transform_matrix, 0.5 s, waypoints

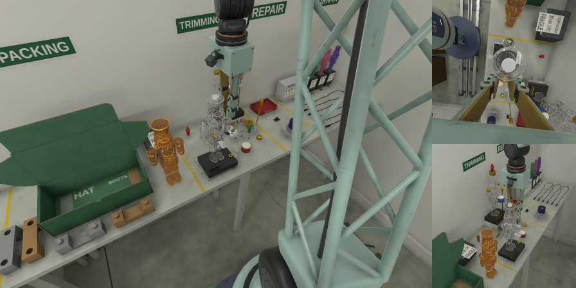R 565 -188 1021, 0 0 -100, 100 -1 0, 25. Camera 48 169 1486, 60 -36 -72, -51 -86 0
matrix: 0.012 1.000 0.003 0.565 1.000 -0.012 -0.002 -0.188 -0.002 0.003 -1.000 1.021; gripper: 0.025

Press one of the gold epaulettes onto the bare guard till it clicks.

matrix: 0.013 1.000 0.001 0.565 1.000 -0.013 0.000 -0.188 0.000 0.001 -1.000 1.025; gripper: 0.000
